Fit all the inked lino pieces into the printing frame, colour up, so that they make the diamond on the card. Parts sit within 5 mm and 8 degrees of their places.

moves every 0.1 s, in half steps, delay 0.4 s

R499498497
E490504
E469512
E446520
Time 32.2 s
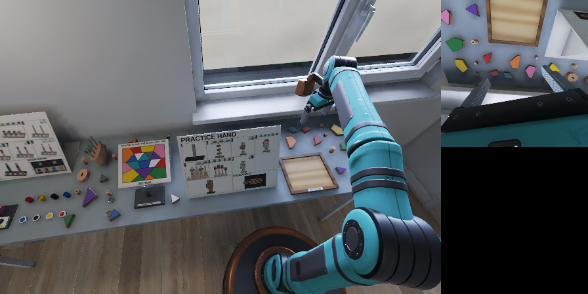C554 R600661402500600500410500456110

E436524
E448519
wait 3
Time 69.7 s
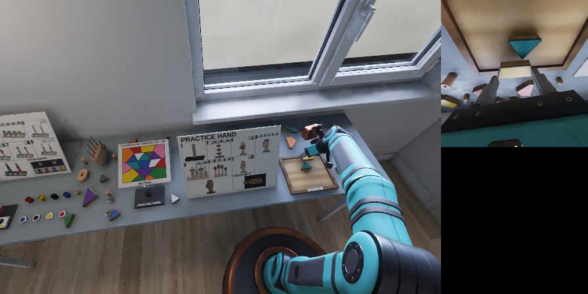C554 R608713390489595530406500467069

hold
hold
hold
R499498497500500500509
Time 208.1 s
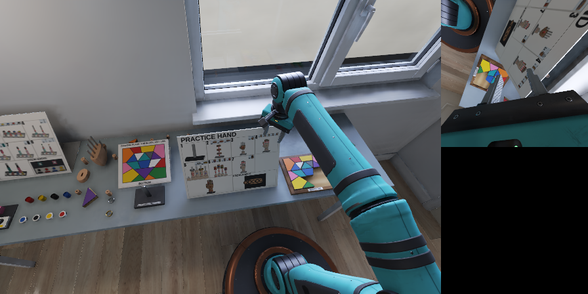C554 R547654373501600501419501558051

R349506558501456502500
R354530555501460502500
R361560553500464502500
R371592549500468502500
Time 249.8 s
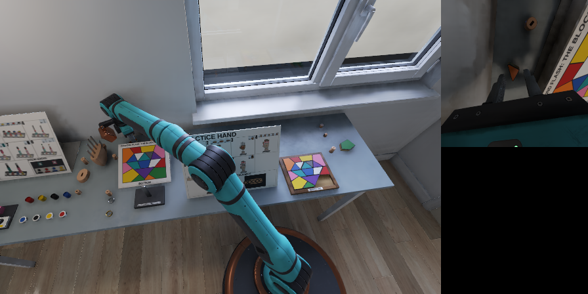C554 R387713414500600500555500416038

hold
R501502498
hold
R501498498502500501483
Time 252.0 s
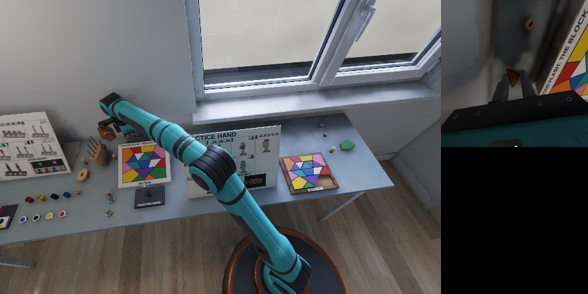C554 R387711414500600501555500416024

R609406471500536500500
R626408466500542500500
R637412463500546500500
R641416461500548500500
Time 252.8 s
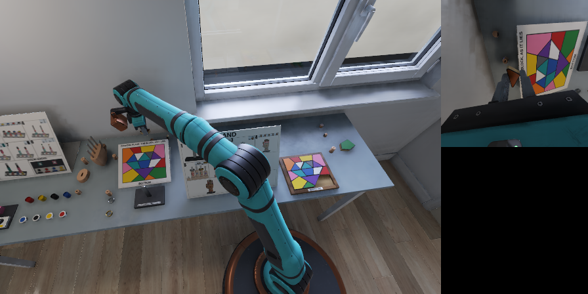C554 R414689407500600501525501403024

R638416463500550498500
R640418463500550498500
R638418463500550500500
R639420462500550500500
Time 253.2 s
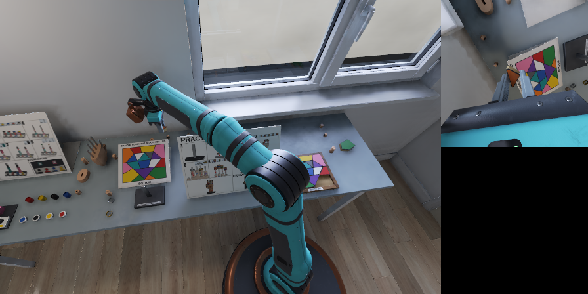C554 R438675400500600500497500400024

R637420462500552500500
R638424463500554500500
R640434463499556498500
R642448463499556498500
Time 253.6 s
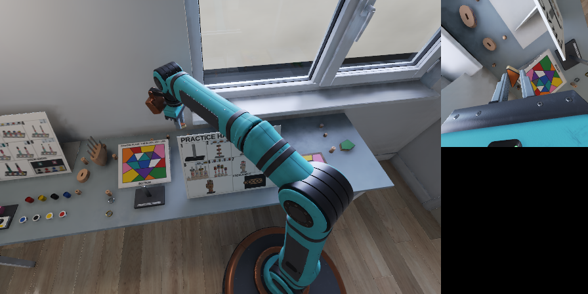C554 R464660393500600500465500406024

R645468461499558498500
R646482461500560500500
R646492458501562499500
R646496459501564498500
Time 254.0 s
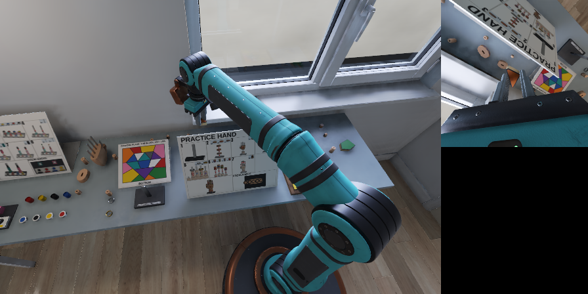C554 R484650388500600500440500420024

R645498461501566498500
R645502461501566498500
R641510461499566497500
R637524462499566497500
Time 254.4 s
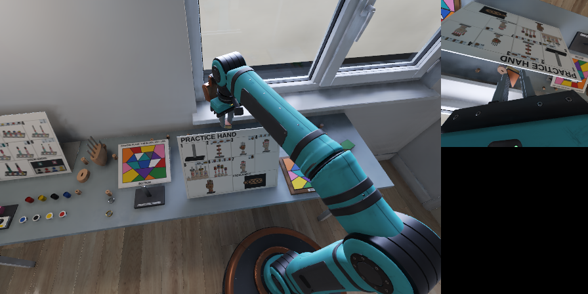C554 R512647380499600500414499450024

R632544463500566498500
R628564467500564498500
R623576466500564498500
R622584467500564498500
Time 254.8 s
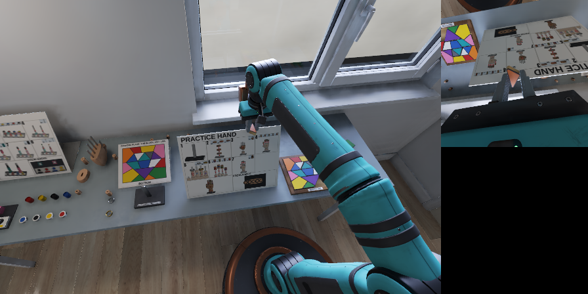C554 R533648375499600500402499482024

R620586467502564498500
R618590468501564498500
R616594469501564497500
R614598471499564498500
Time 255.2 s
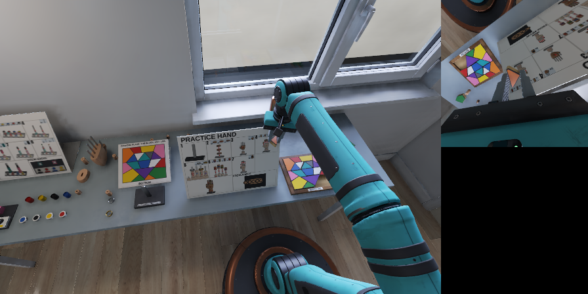C554 R554659369499600499402499520024

R614598470499564498500
R612598470500566497500
R612596470500566497500
R612594471501566499500
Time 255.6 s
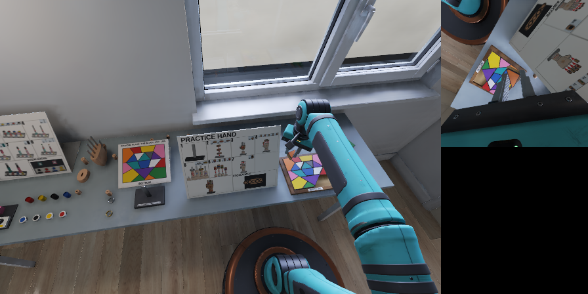C554 R574675364499600500416499555024

R610590471501562498500
R605586471501560498500
R590576476499552497500
R575566480499542497500
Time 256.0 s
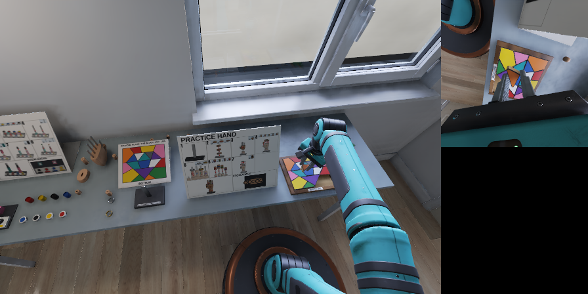C554 R595693358499600500447500585024

R554550487499530496500
R537536490501520496500
R521522496500510498500
hold
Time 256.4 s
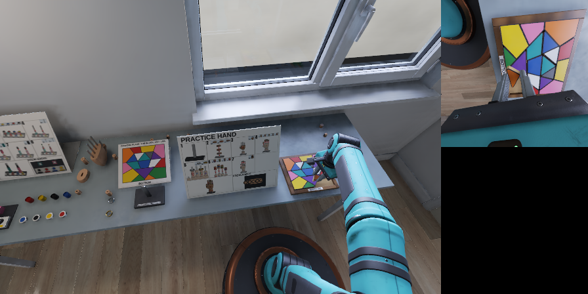C554 R610707354499600500477500597024

hold
hold
hold
hold
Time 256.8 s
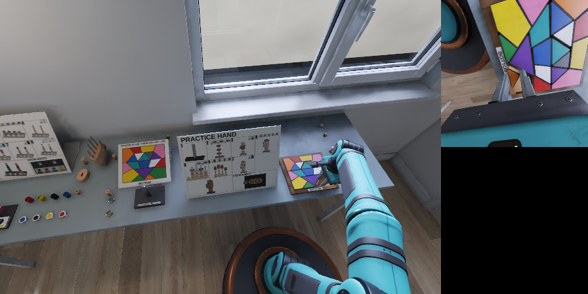C554 R615712353500600500486500599024

hold
R498498498
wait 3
R498502498
R498504498
R498510498
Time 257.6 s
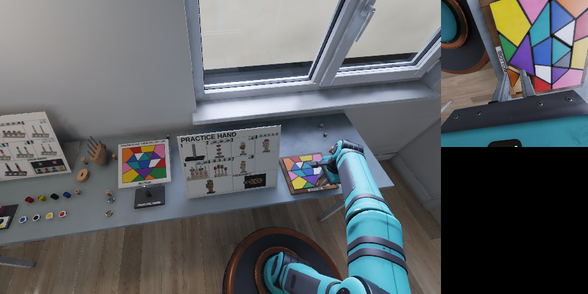C554 R615712353500600500486500599024

R498512498
R498516498
R498516498
R498514498
R496508497
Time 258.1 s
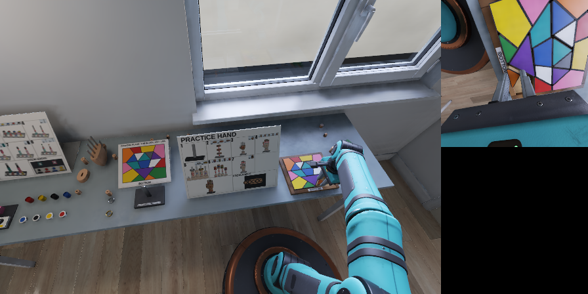C554 R615713353500600500486500599024

R496504497
hold
hold
R500498498
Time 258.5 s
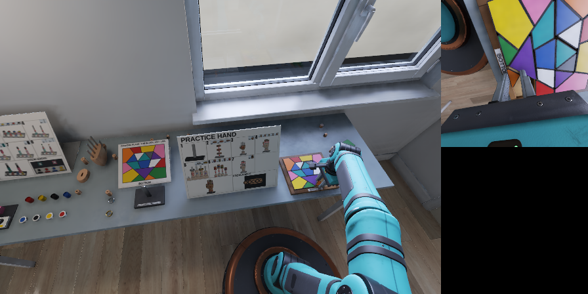C554 R614716352500600500486500599024

hold
R500498498500500500509
hold
R500498498
hold
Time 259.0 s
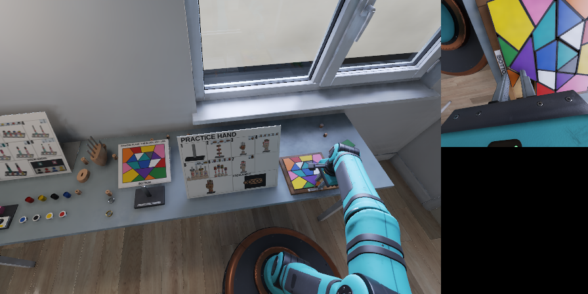C554 R614717352500600500486500599024

R500496498
R500488498
R500480498
R500482498
hold
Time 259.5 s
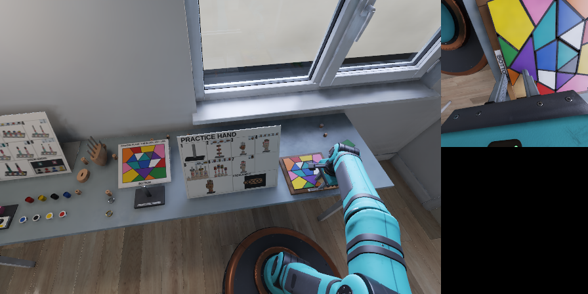C554 R614717352500600500486500599033

hold
hold
R516492514500512500500
R535486535500524500540
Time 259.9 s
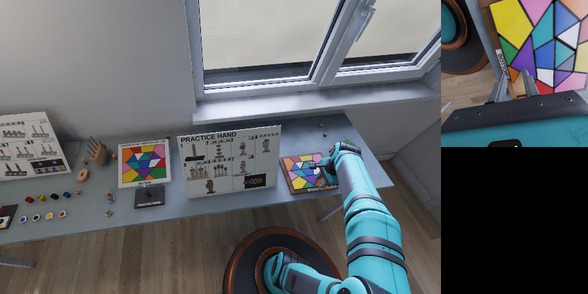C554 R614714352500600500486500599033

R560478561500538500540
R577478577500548500540
R589482591500556500540
R598488600500560500500
R604494606500562500500
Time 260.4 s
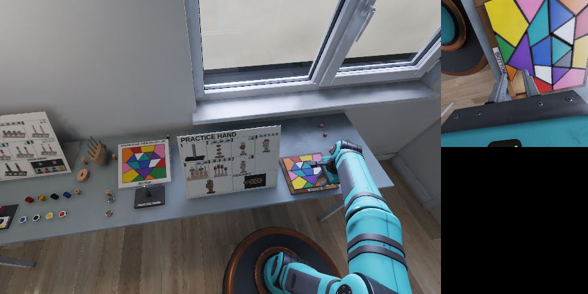C554 R616713354500600500491500600033

R605496608500562498500
R606498609501562497500
R604498608501560497500
R601498605502560499500
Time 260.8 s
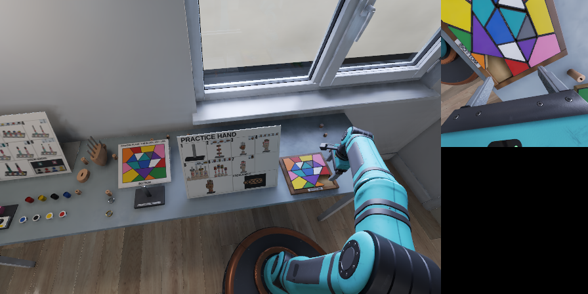C554 R632710371499600500526500597094

R596500599502556499500
R584504587502548499500
R570510572501540499500
R552512550501528499500
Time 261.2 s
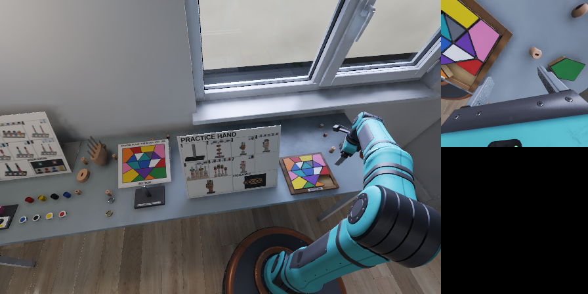C554 R648710388500600500555500584094

R535512534500520500500
R517508518
R507502507
hold
